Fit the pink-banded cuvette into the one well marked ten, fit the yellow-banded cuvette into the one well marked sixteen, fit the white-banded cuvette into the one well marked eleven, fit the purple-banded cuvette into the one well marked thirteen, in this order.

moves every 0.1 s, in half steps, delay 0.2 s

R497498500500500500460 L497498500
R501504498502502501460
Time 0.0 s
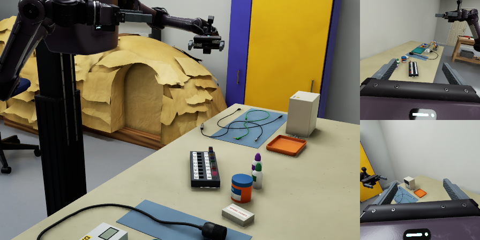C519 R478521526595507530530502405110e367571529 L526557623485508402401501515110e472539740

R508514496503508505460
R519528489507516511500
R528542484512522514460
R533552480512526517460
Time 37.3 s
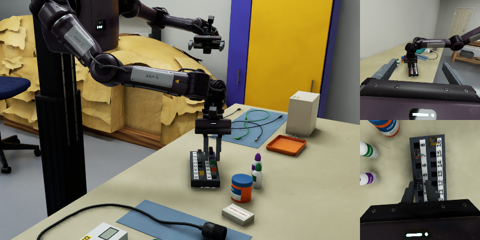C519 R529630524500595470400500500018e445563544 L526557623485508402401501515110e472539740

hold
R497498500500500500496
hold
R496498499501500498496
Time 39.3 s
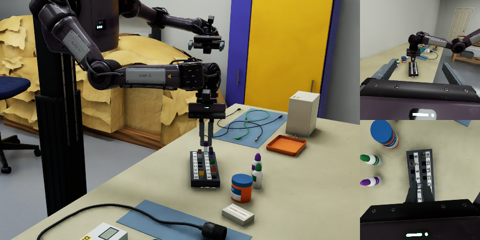C519 R521617519500596471400500500012e441568547 L526557623485508402401501515110e472539740

R491528495
R496518499
hold
hold
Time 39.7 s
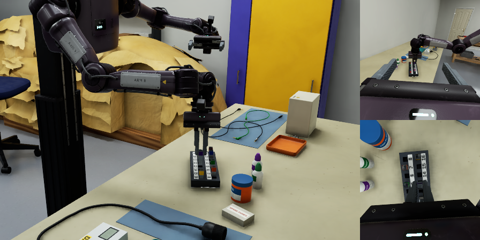C519 R519623518500596471400500500012e438569544 L526557623485508402401501515110e472539740

R497498500
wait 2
R496500499498500499500
R496502499
R497504500497500500500
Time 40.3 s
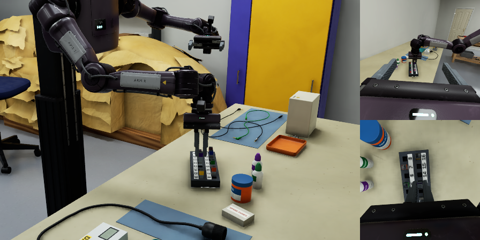C519 R519623518500596471400500500012e438569543 L526557623485508402401501515110e472539740

R497504500
R497504500
R496506499
hold
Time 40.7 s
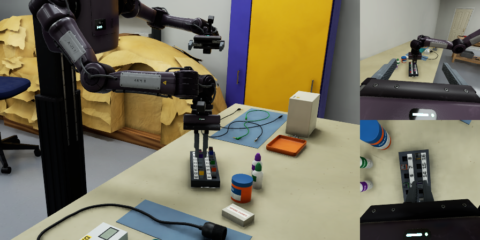C519 R519625518500595469400500501012e438569543 L526557623485508402401501515110e472539740

hold
R497498500
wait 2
R497506500
R496514499
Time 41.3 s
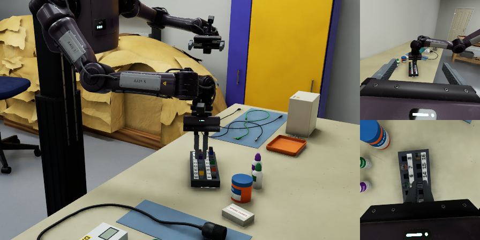C519 R519626518500595469400500501012e437569543 L526557623485508402401501515110e472539740

R496518499
R496514499
R497508500
R497504500
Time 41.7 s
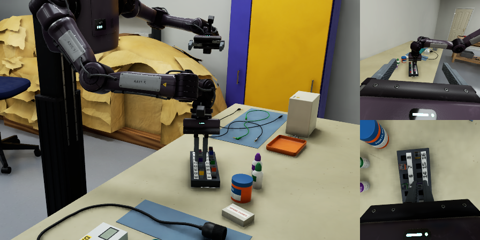C519 R519629518500595469400500500012e437569541 L526557623485508402401501515110e472539740

hold
R496500499
hold
hold
R497500500500500500513
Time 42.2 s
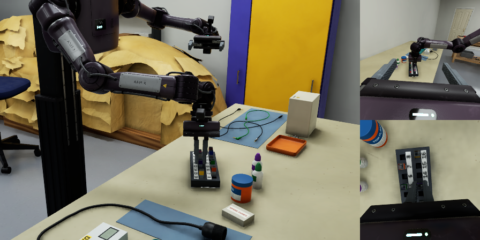C519 R519630518500595469400500500012e437569541 L526557623485508402401501515110e472539740

hold
hold
hold
hold
hold
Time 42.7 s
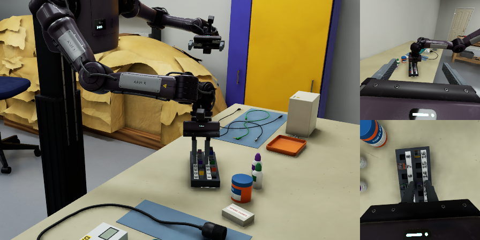C519 R519630518500595469400500500025e437569541 L526557623485508402401501515110e472539740

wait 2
R497488498
R496476499
R498456503
R495440509
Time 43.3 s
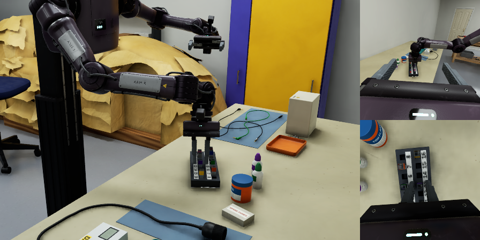C519 R519628518500595469400500501025e437569542 L526557623485508402401501515110e472539740

R490430525
R483434545e500532574
R474448566e484540582
R466462582e475538574
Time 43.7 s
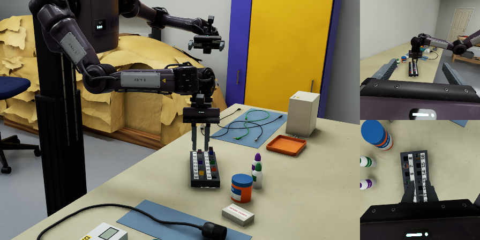C519 R518615522500595469400501500025e438573553 L526557623485508402401501515110e472539740

R465470587e464534556
R466478585e453532524
R471484576e452526493
R476486563e460516466
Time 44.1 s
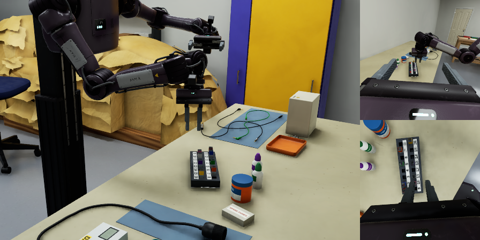C519 R513608537500595469400500501025e433580565 L526557623485508402401501515110e472539740

R484490543e476504456
R489496527e488496457
R493498512e495494473
R495498503e500496490
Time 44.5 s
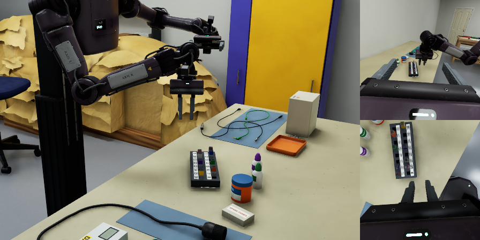C519 R507605552500595469400500500025e423584558 L526557623485508402401501515110e472539740

hold
hold
hold
hold
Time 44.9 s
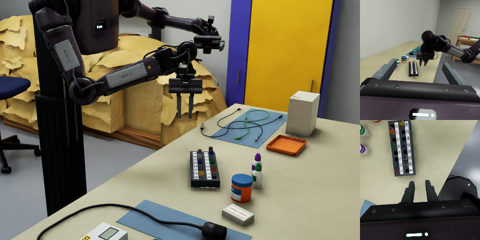C519 R507605553500595469400500500025e423584556 L526557623485508402401501515110e472539740

hold
hold
hold
hold
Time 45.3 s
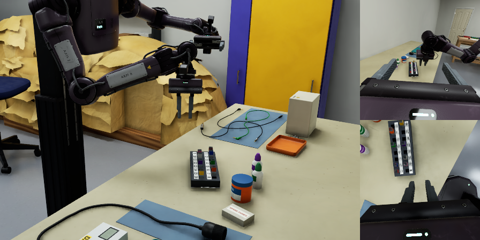C519 R507605553500595469400500500025e423584556 L526557623485508402401501515110e472539740

hold
hold
hold
hold
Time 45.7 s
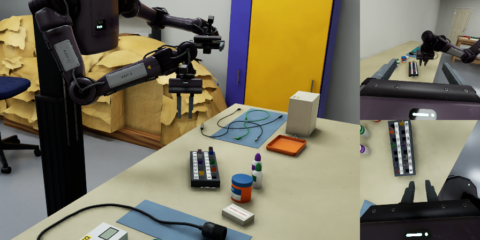C519 R507605553500595469400500500025e423584556 L526557623485508402401501515110e472539740

done
